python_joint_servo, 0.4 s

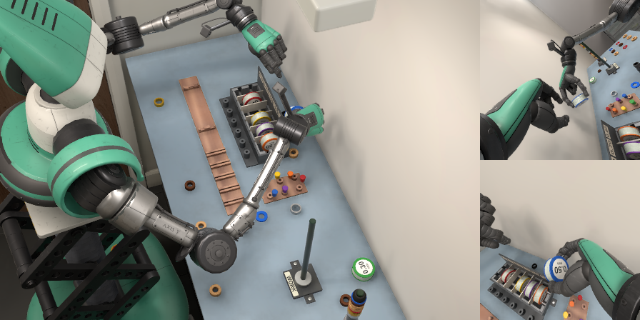R joints 50 40 -31 97 61 -63 47, 605 -126 219, 1 63 -78, 100 -4 -1, 52, tips 15 13 124, 24 80 125, 6 80 125, -10 43 56, -22 41 51. L joints 66 22 -38 81 94 -65 -56, 592 -20 299, 28 -46 -84, 2 88 -48, 16, tips 15 -25 124, 15 -69 126, 6 -43 73, -10 -40 66, -22 -39 60. Torso joints 243. Base. Camera -47 -1054 1540, 27 53 -80, 89 -46 0
right.servo_j([0.867, 0.692, -0.542, 1.700, 1.069, -1.102, 0.824])
right.gripper.move(0.052)
right.move_thumb(0.015, 0.013, 0.124)
right.move_index(0.024, 0.080, 0.125)
right.move_middle(0.006, 0.080, 0.125)
right.move_ring(-0.010, 0.043, 0.056)
right.move_little(-0.022, 0.041, 0.051)
left.servo_j([1.158, 0.389, -0.665, 1.411, 1.634, -1.130, -0.984])
left.gripper.move(0.016)
left.move_thumb(0.015, -0.025, 0.124)
left.move_index(0.015, -0.069, 0.126)
left.move_middle(0.006, -0.043, 0.073)
left.move_ring(-0.010, -0.040, 0.066)
left.move_little(-0.022, -0.039, 0.060)
torso.move(0.243)
base.move(0.000, 0.000, 0.000)

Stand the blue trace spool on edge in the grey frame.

right.servo_j([0.889, 0.604, -0.529, 1.671, 1.124, -1.035, 0.859])
right.gripper.move(0.037)
right.move_thumb(0.016, 0.028, 0.122)
right.move_index(0.023, 0.071, 0.125)
right.move_middle(0.006, 0.071, 0.123)
right.move_little(-0.021, 0.041, 0.051)
left.servo_j([1.169, 0.337, -0.658, 1.358, 1.639, -1.094, -0.976])
left.move_index(0.015, -0.068, 0.126)
left.move_middle(0.006, -0.044, 0.074)
left.move_little(-0.021, -0.039, 0.060)
